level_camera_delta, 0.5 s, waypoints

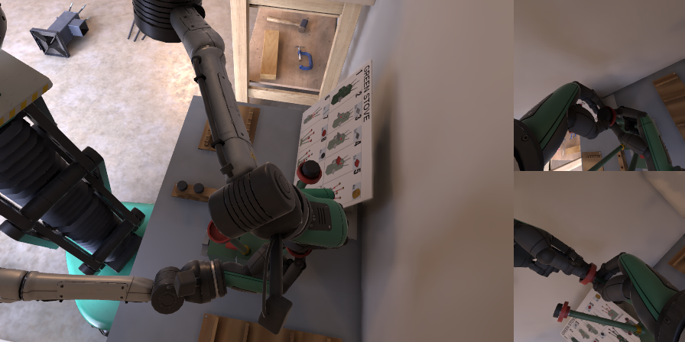R 77 538 172, 65 -6 76, 75 20 -62, 0, tips 17 46 123, 24 53 124, 6 48 122, -10 42 57, -22 42 51. L 81 484 153, -12 98 17, -99 -11 -9, 20, tips 17 -27 124, 22 -63 125, 5 -61 124, -9 -40 62, -20 -39 56. Base. Camera 883, 2 87 49, 100 -2 0

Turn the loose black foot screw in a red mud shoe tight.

R496501491500501500500t506536476i495480490m498486491r500502499l500500500 L498499498500500500484t501461482i499520492m500513493r499499496l500499497 B500500500
